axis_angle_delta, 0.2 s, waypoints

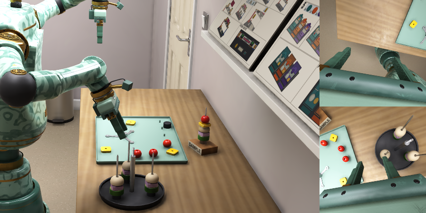R 410 -335 160, 45 -6 -89, -12 -99 0, 51. L 347 342 303, 0 0 -100, 0 -100 0, 110. Base. Camera 311 -1795 771, 13 93 -34, 99 -12 5

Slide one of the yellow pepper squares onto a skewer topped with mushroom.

right position: 3.6 3.9 0.5; rotation: 0.00 0.00 -1.00 7.1
left position: 0.0 0.0 0.0
base: 0.0 0.0 0.0
